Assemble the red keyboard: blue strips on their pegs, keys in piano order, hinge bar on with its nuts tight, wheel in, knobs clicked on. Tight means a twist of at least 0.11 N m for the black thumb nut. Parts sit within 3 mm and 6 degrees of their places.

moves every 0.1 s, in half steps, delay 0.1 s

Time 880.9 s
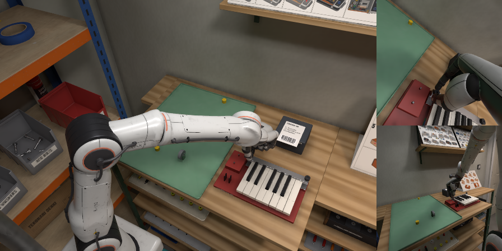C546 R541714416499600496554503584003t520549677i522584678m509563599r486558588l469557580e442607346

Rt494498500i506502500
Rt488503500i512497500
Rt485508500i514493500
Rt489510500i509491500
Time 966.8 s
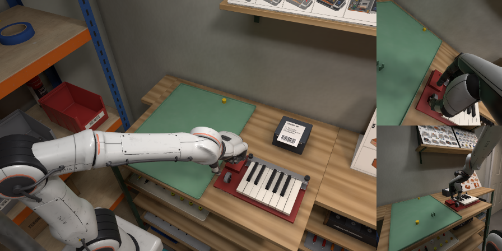C546 R509704401501600500557500582023t521535677i522598678m509561605r486557594l469556584e405605327

R425494548500516500500t500506499i500495499m500500499
R429498545502516502500t500498501i499501501m500501501r500500501l500500501
R429498545502516504500
R429500545501516504500
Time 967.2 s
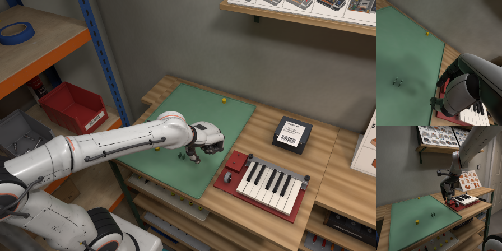C546 R492703412501600499567500574018t521539676i522595678m509562605r486557594l470556584e400607317

R431500545501516504500t500499500
R427500547501516504500
R425500548500518502500
R418502553500520502500
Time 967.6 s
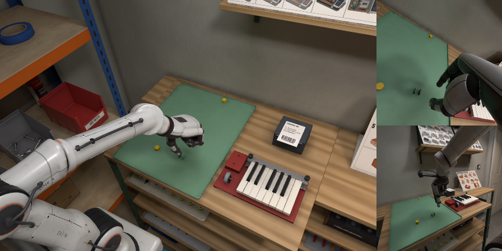C546 R476703422500600499576501565021t521537677i521596679m509562606r486557594l470556584e407608311

R412508557501520504500
R413518559501520504500
R418536555501518504500
R435558542501514504500
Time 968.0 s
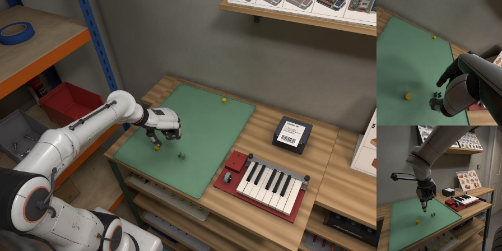C546 R455707436500600499586500551021t521537677i521596679m509562606r486557594l470556584e417605320

R457570526499508504500
R481562510501504504500
R496544502
R504520498
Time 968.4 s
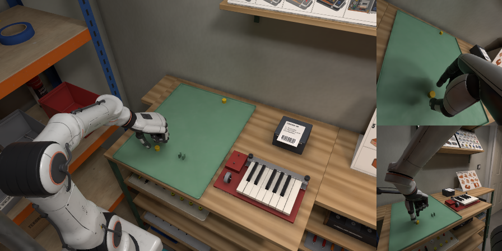C546 R448719440499600499588501547021t521537677i521596679m509562606r486557594l470556585e419604331

R504504498
R502498498500500502500
hold
hold
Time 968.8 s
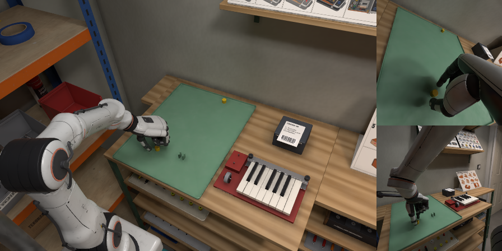C546 R449721440498600499588502548021t521537677i521596679m509562606r486557594l470556585e419604331

R502500498
R502504498
R502508500
R502510500
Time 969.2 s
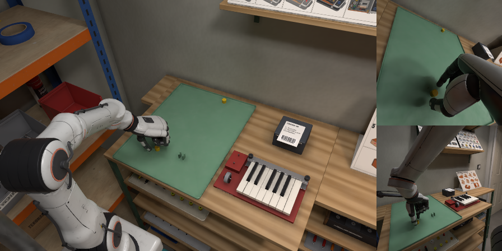C546 R449721440498600499588502548021t521537677i521596679m509562606r486557594l470556585e419604331

R502510500
R502510498
hold
hold
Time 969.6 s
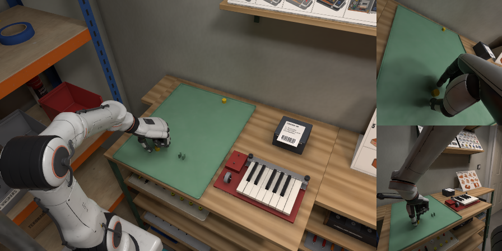C546 R449724440498600499588503548021t521537677i521596679m509562606r486557594l470556585e419604333

hold
Rt500504500i500494500
Rt500510500i501489500
Rt500512500i501486500
Rt500511500i501493500
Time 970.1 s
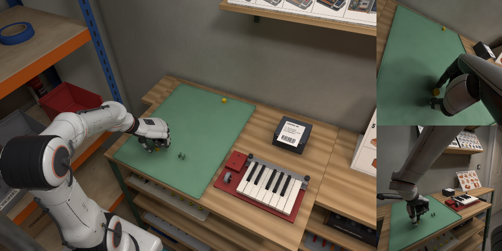C546 R449724440498600499588502548008t521545677i522586679m509562606r486557594l470556585e419604333

Rt500501500
Rt500505498i501492497m500500499r500500499l500500499
Rt501511496i502484495m500499495r500500496l501500496
Rt502520493i503479492
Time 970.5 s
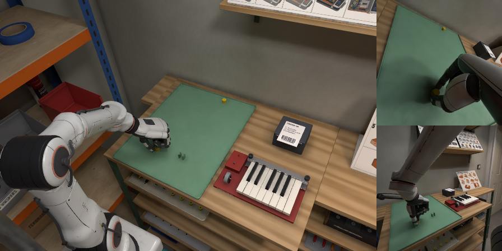C546 R449724440498600499588502548005t521546677i522583678m509562604r486557593l470556583e419604333

Rm500500495r500500496l501501496
Rt502521493i503480493m500500495r500500496l501501496
Rr500500496
Rt502520494m500500496r500501496l501501497
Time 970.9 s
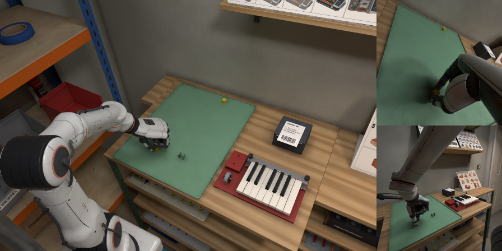C546 R449724440498600499588502548004t521547676i522583678m509562598r486557587l470557578e419604333

Rm500500496r500501496l500501497
R500494500
R500474498m500500496r500501496l500501497
R505450495m500500496l500501497
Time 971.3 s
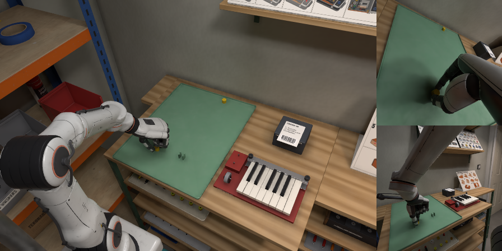C546 R449721440498600499588502548004t521547676i522583678m509562594r486557583l470558575e419604331

R519428492500498500500
R538424485500496500500m500501497r499502498l500501499
R563438476500494500500
R583460467500492500500
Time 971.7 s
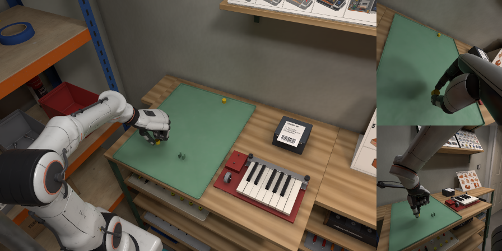C546 R455708438498600499587502549005t521547676i522583678m510563590r486559580l469559573e417605321

R594476464500490498500r500502499
R596486462500490498500
R596494462500492498500
R598498463499492496500
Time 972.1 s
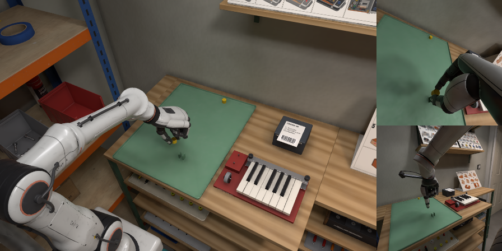C546 R475703430497600499583503556005t521547676i522583678m510564590r486561580l469559572e411605319

R600500463499492496500
R598500461500492498500
R598500461502492498500
R598500461501492496500
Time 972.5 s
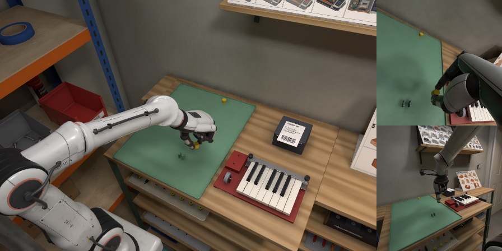C546 R496703422497600498579503562005t521547676i522583678m510564590r486561580l469559572e411604326

R598504463499490496500
R594512464499492496500
R587524467500494498500
R569534473500496498500
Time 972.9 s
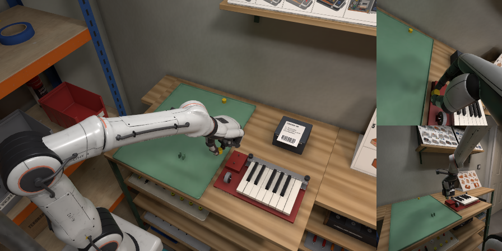C546 R518705414498600499574502567005t521547676i522583678m510564590r486561580l469559572e419604335

R540538483
R515532492
R502518498
hold
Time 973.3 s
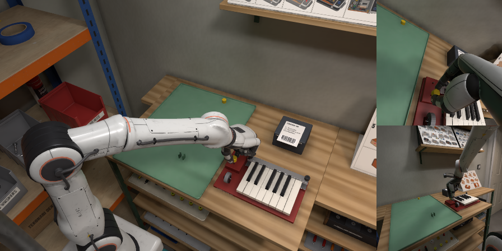C546 R526712411498600499573502568005t521547676i522583678m510564590r486561580l469559572e425604339

hold
R498500500
R498502500
R498506498
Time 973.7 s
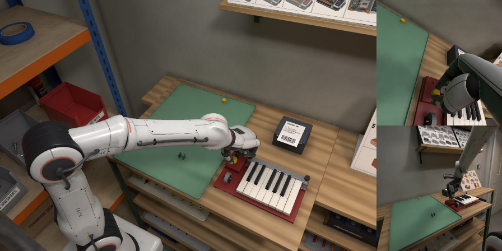C546 R526713411499600499573502568005t521547676i522583678m510564590r486561580l469559572e425604338

R498508498
R498510498
R498510500
R498510500
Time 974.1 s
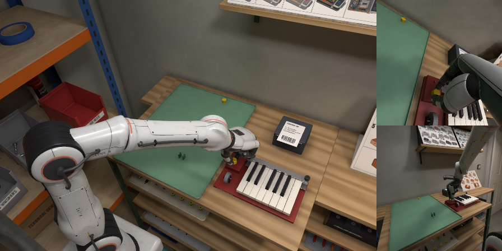C546 R525714411499600499573502568005t521547676i522583678m510564590r486561580l469559572e425604339

R498498498
hold
hold
Rt504520494
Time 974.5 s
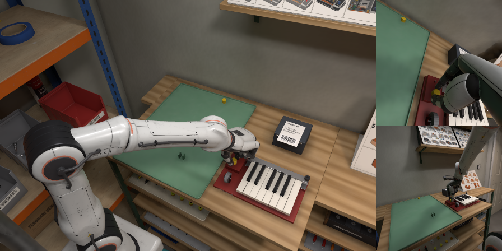C546 R525714411499600499573502568005t521547676i522583678m510564590r486561580l469559572e425604339

hold
hold
hold
R500500500
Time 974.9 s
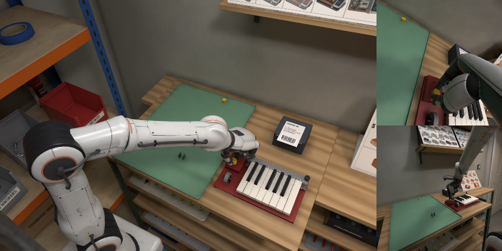C546 R525714411499600499573502568005t522547676i522583678m510564590r486561580l469559572e425604339

hold
R500506498
R500510498
R500512498
R498508500
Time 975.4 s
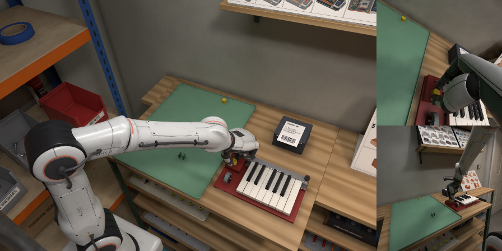C546 R526716411499600498573502568005t522547676i522583678m510564590r486561580l469559572e426604339

R498504500
R500498498
hold
R498500500
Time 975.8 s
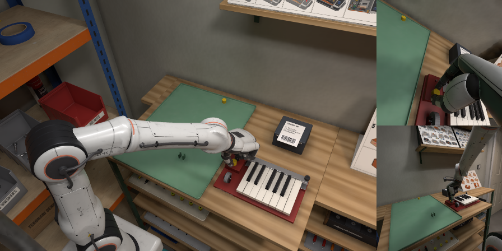C546 R526716411499600499573502568005t522547676i522583678m510564590r486561580l469559572e426604339

hold
hold
hold
R498504498
R498506498t502520494
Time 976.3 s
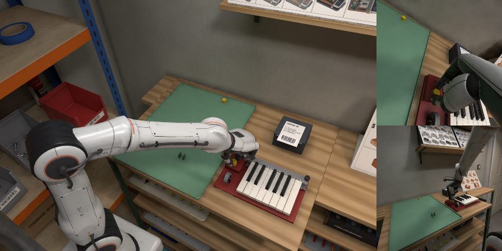C546 R526716411499600499573502568005t522547676i522583678m510564590r486561580l469559572e426604339

R498508500
R498512500
R500514498
R498516498
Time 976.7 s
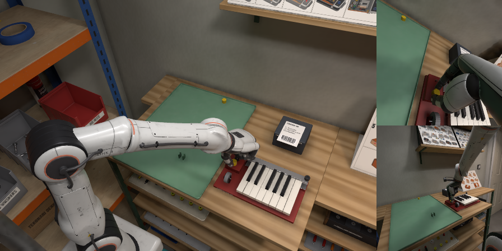C546 R526717411499600499573501568005t522547676i522583678m510564590r486561580l469559572e426604339

R498518498
R498522498
hold
hold
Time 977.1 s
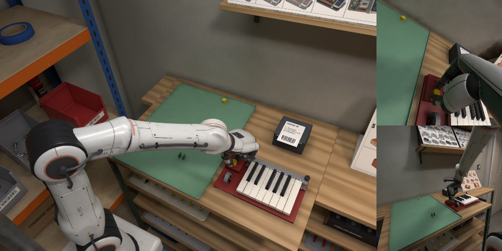C546 R526717411500600499573501568005t522547676i522582678m510564590r486561580l469559572e426604339

R498514498
R498508498
R498502498
R498496498
R498496500t501519494
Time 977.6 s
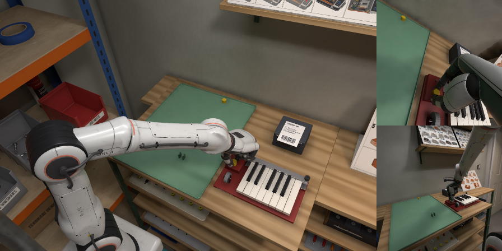C546 R526717411499600499573502568005t522547676i522583678m510564590r486561580l469559572e426604339

hold
hold
R498496498t501515496i503484495
Rt501505499i501494499
R498494500t500499500i500501500
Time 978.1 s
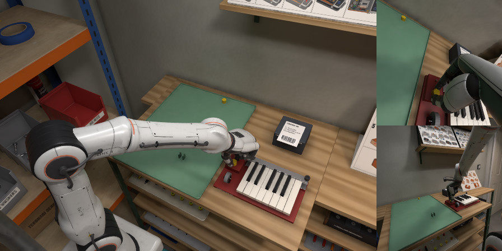C546 R526716411499600499573502568005t522547677i522584679m510564590r486561580l469559572e426604339

Rt500498500
R500494498i500501499
R500492498t500498500i499502500
R500476498t500495500i499507500m500499502r500499502l500499502
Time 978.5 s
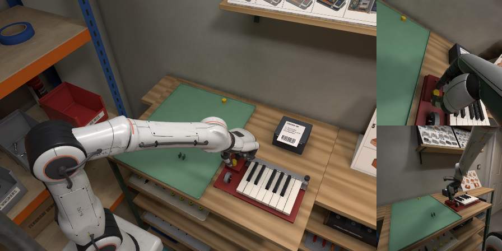C546 R526715411499600499573502568009t521545677i522586679m510564589r486561580l469559572e426604339

R500460500t500495500i499508499m500499507r500498506l500500504
R498454500t500497500i500505499m500499506r500498505l500498505
R498462498m499499510r500498509l501497508
R500478498
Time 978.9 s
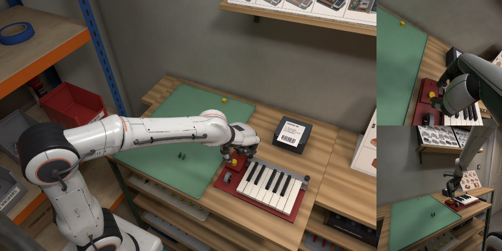C546 R525707411499600499573502568016t521540677i522593678m510562597r486558586l469557578e422604337

Rm499500507r500499507l500500504
Rr500500503l501500503
Rm500500503r500500503
R498498502m500500503
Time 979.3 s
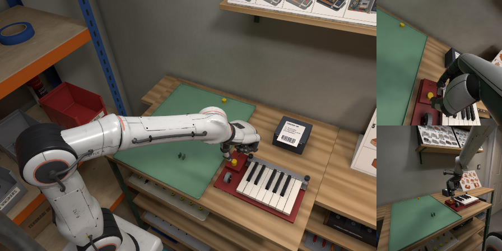C546 R526706411499600499573502568016t521540677i522593678m509561603r486558593l470556584e422604337

R498490516
R498484534500502500500
R498486563500506500500
R499492585500508500500
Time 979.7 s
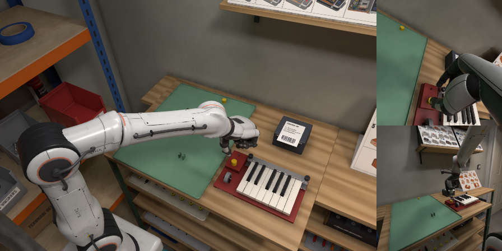C546 R525703422498600498575502566016t521540677i522593678m509561606r486557594l470556584e424604339

R498496597500512500500
R496498599500516500500
R497498601502516498500
R497498601502516498500
